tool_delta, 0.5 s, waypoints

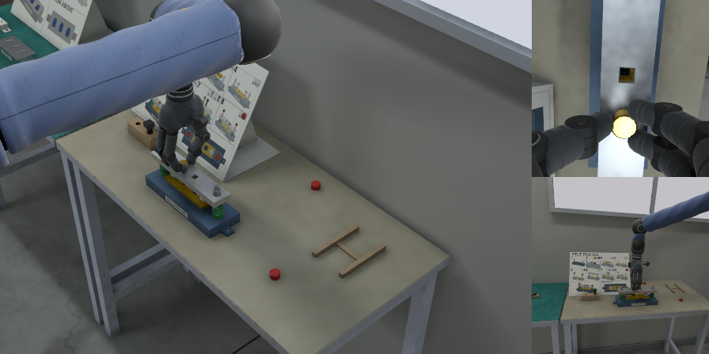R -189 1105 1434, -1 100 -2, -76 -2 -65, 12, tips 0 -18 176, 15 15 178, -15 18 178. Base. Camera 1221, 0 63 78, 100 0 0

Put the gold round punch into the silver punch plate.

R500501501500500500510t500495501i500505500m500505500
